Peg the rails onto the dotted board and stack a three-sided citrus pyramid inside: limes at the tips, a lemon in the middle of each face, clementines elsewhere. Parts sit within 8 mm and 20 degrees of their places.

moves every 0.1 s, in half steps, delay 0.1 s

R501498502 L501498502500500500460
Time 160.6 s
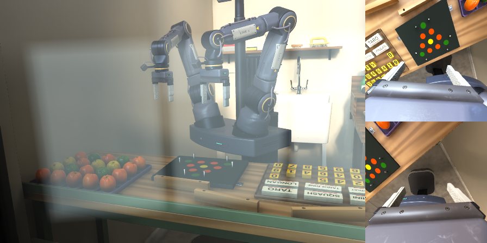C511 R473546630500600500441500581110e498466701 L525542556500600500441500581110e595467587

L497504497500504500460
L491512489500510500460
L480526473500520500500
L468540456500530500460
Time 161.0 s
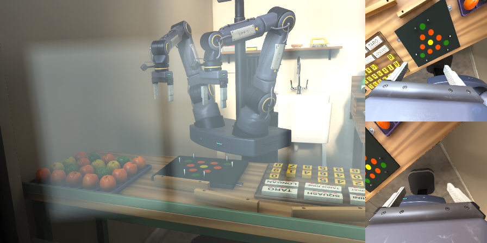C511 R473546630500600500441500581110e498466701 L524544554500600500445500584088e594467587

R501500502 L457556442500542500460
L449564433498550501468
L445568428498552501500
L445570426498554501500
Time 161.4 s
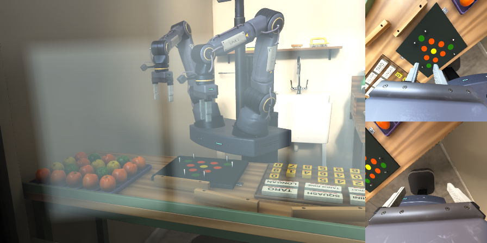C511 R473546630500600500441500581110e498466701 L514556542500600500473500596034e581469578

L447570427498552501500
L444570427498554501500
L444572427498552501500
L445572428498550501500
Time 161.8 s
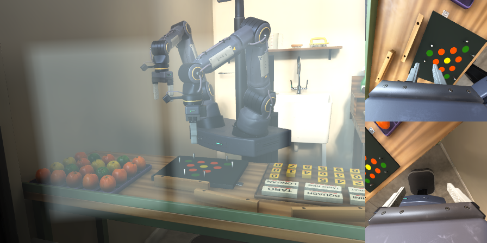C511 R473546630500600500441500581110e498466701 L503571526500600500511500599034e565478565

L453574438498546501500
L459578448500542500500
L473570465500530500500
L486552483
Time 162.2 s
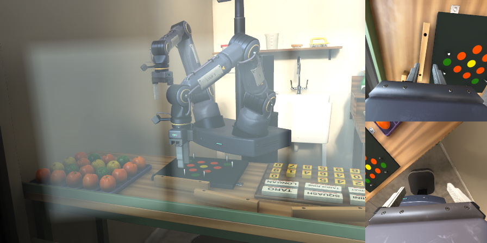C511 R473546630500600500441500581110e498466701 L493587514501600501542499591034e552492554

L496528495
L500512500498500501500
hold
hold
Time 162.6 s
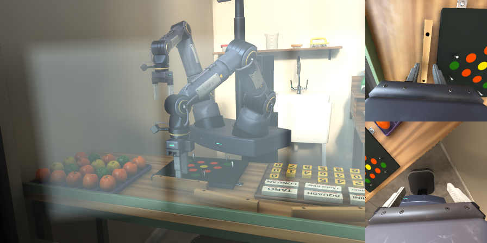C511 R473546630500600500441500581110e498466701 L492593512501600500544500590034e549497551

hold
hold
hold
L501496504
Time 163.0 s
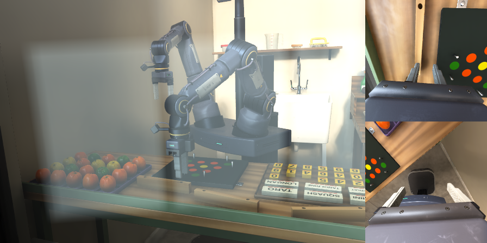C511 R473546630500600500441500581110e498466701 L492593512500600500544500590034e549497551

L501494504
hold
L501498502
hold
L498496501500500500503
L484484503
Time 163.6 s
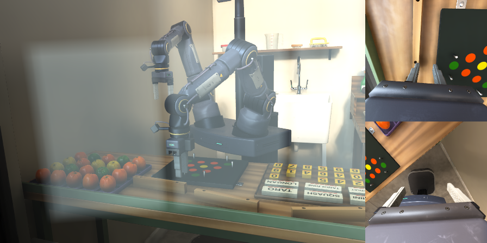C511 R473546630500600500441500581110e498466701 L492593512500600500544500590034e550497551

L463476505
L433482507500502500500
L416498508
L427514506
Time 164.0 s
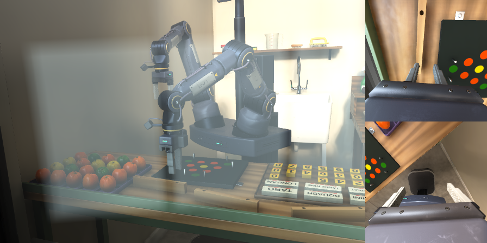C511 R474546630500600500441500581110e498466701 L485590513500600500545500589037e545499551

L457520505
L483514501
L497504503
hold
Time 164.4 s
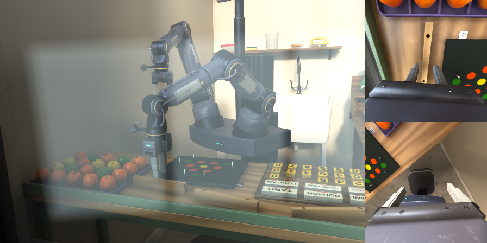C511 R473546630500600500441500581110e498466701 L474593513501600500545499589037e536506552

L501498502
hold
hold
L497510503
L493522504
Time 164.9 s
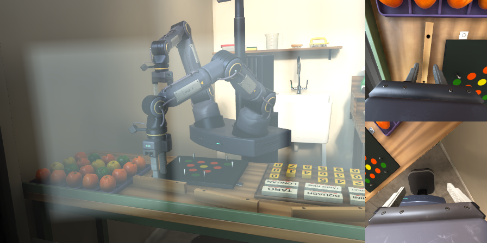C511 R473546630500600500441500581110e498466701 L474593513500600500545500589037e536506552

L494532502
L498532501498500501463
L501530502
L501524502
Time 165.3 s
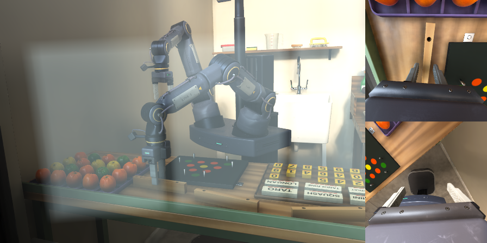C511 R473546630500600500441500581110e498466701 L472600514500600500545500589037e534509551

L501514502
hold
hold
L501482502
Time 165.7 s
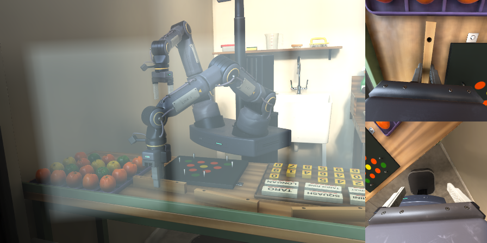C511 R473546630500600500441500581110e498466701 L472602514500600500545500589017e534511551

L503458503
L505424506
L513404515500498500500
L532410541
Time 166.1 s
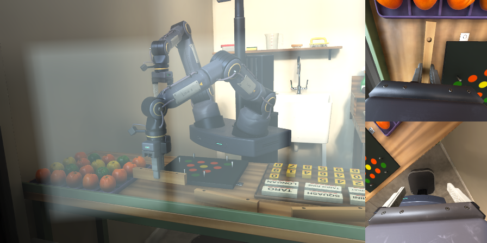C511 R473546630500600500441500581110e498466701 L473592514500600500545500589017e536507552

L555434569500496500500
L570462587
L576484593502496499500
L578496596
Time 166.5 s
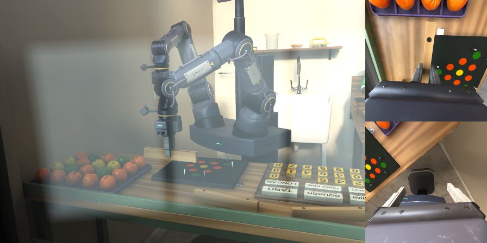C511 R474546630500600500441500581110e498466701 L484580528500600499543501590017e547490559

L581498599502496499500
L579498598
L579500598500496500500
L579500598
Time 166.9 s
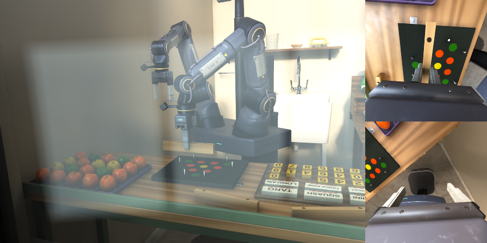C511 R473546630500600500441500581110e498466701 L498580546500600500541500591017e561478567

L578500596502496499500
L573508590
L564518579502498499500
L545526556
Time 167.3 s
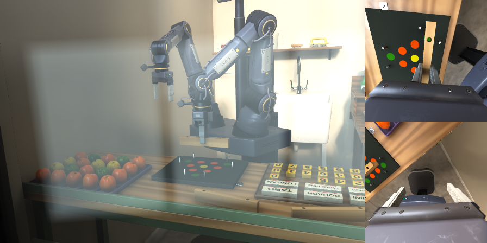C511 R473546630500600500441500581110e498466701 L516581567500600500539500592017e573471575

L526528531
L510520512
hold
hold
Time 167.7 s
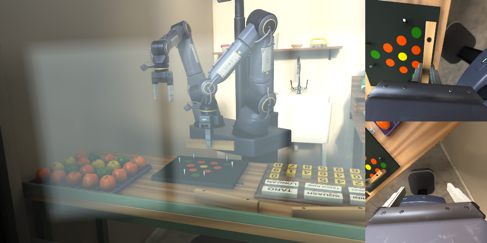C511 R473546630500600500441500581110e498466701 L521586573500600500538500592017e574470577

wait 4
L501500502
hold
hold
hold
L500512500500498503500
L500524500
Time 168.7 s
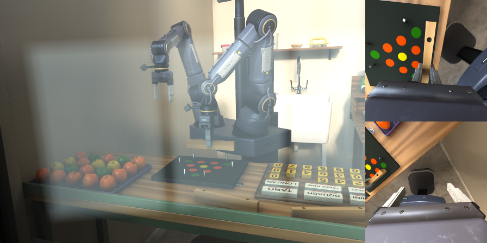C511 R473546630500600500441500581110e498466701 L521586573500600500538500592017e574470577

L500526500
L501520502
L501516502
L501516502
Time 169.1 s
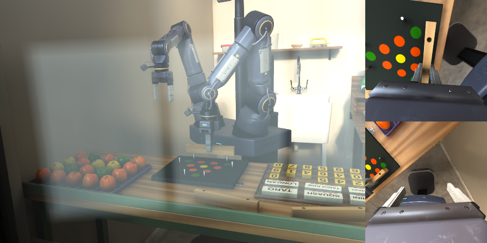C511 R473546630500600500441500581110e498466701 L520592573499600500537500593017e570471575

L501518502
L501520502
L501526502
L503528500
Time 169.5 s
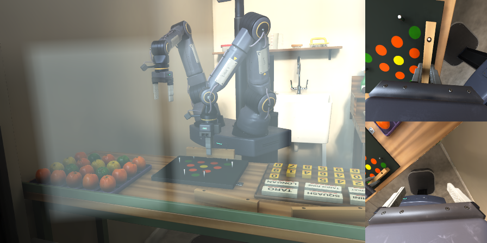C511 R473546630500600500441500581110e498466701 L520595573499600500537500593018e567473574

L503528500
L503524500
L503518500
hold
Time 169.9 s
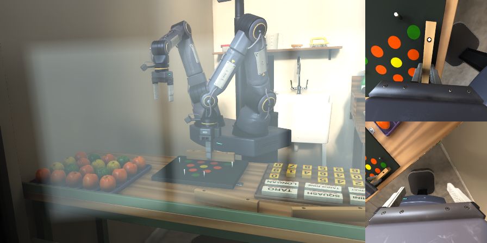C511 R473546630500600500441500581110e498466701 L520599573499600500538500593018e563474572

L503516500
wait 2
L503508500
L503502500500500500519
L503500500
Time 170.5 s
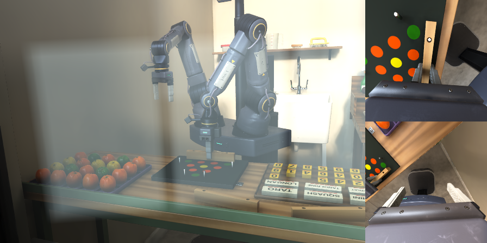C511 R473546630500600500441500581110e498466701 L520599573499600500538500593017e563474572

hold
hold
hold
hold
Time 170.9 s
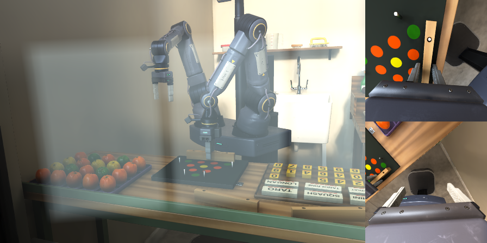C511 R473546630500600500441500581110e498466701 L521599573499600500538500593036e563474572

L500496500
L500480500
L501460492500502500500
L503440469500504500500
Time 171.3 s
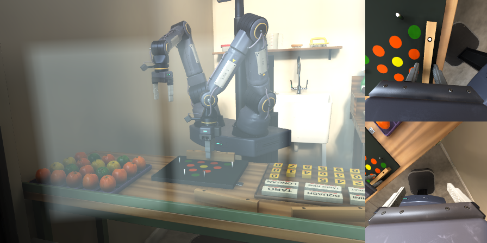C511 R473546630500600500441500581110e498466701 L520596573499600500538500593036e564474573

L505432441500506500500
L505446410500506500500
L507472390500506500500
L507490377499506498500
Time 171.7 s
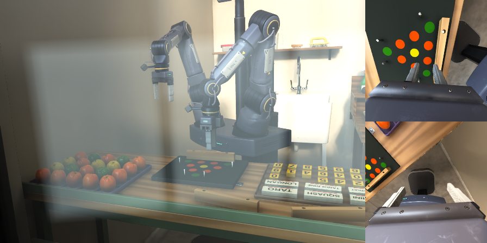C511 R474546630500600500441500581110e498466701 L521585559499600500541500591036e575471574

L507498377499506498500
L507498377500506500500
L507498377498506501500
L508498379498506501500
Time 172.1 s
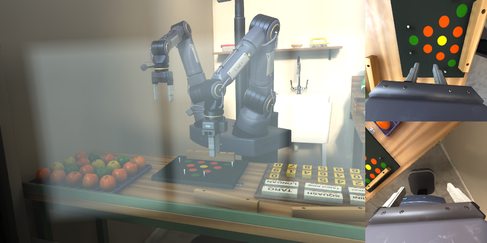C511 R473546630500600500441500581110e498466701 L522584533500600501545499589036e574475567

L508500379498506501500
L507500377497506500500
L505500381497506500500
L505498378498506501500
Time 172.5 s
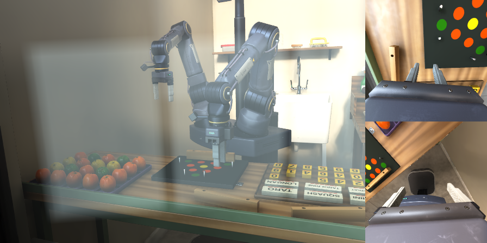C511 R473546630500600500441500581110e498466701 L523584507500600500549500587036e571483557

L506502380500506500500
L506516386
L504530402497504500500
L504538436
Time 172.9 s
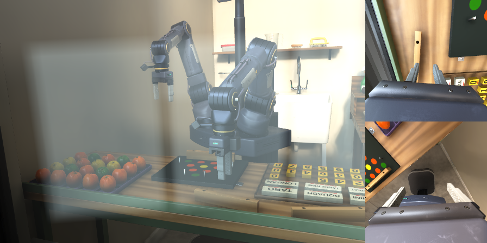C511 R473546630500600500441500581110e498466701 L525587483500600501552499586036e566497545

L500536469
L499522493
hold
hold
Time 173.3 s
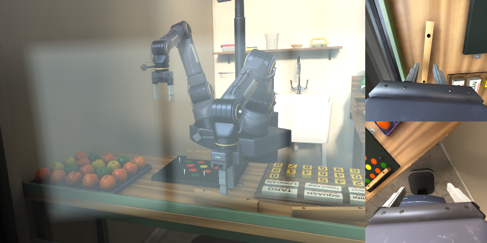C511 R474546630500600500441500581110e498466701 L525593476500600500553500585036e563506539

hold
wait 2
L498496504
hold
hold
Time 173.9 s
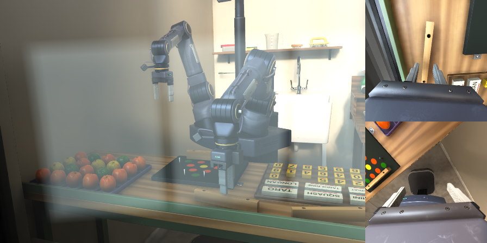C511 R473546630500600500441500581110e498466701 L525593476500600500553501585036e563506540

hold
L497510505
L492520506
L492530506
L497532505500500500464
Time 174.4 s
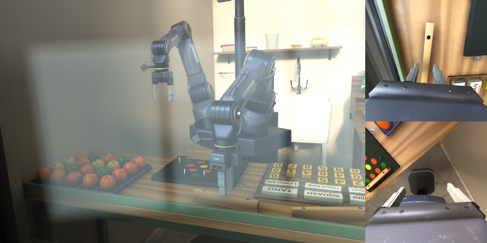C511 R474546630500600500441500581110e498466701 L524595477500600500553501585036e562507539

L500530503
L501526502
L501514502
hold
